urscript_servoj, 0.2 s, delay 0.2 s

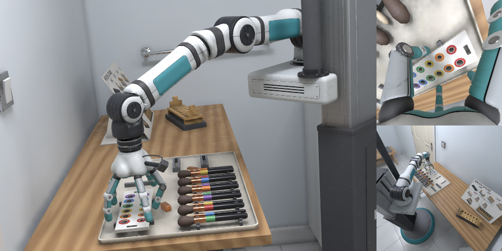R joints -87 78 34 0 67 40, 105 745 47, 0 0 -100, 69 72 0, 122, tips 0 -43 147, 112 -36 129, 48 66 147, -48 66 147, -110 -36 130. Torso joints 722. Base. Camera -885 1477 571, 70 -66 -26, -70 -71 -10
servoj([-1.5097, 1.3697, 0.5978, 0.0000, 1.1685, 0.7058])
rq_move(59)
set_thumb([0.000, -0.043, 0.147])
set_index([0.112, -0.036, 0.129])
set_middle([0.048, 0.066, 0.147])
set_ring([-0.048, 0.066, 0.147])
set_little([-0.110, -0.036, 0.130])
set_torso([0.722])
set_base([0.000, 0.000, 0.0000])

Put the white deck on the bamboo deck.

servoj([-1.5085, 1.4147, 0.5658, -0.0001, 1.1556, 0.7047])
rq_move(58)
set_middle([0.048, 0.067, 0.146])
set_little([-0.112, -0.036, 0.130])
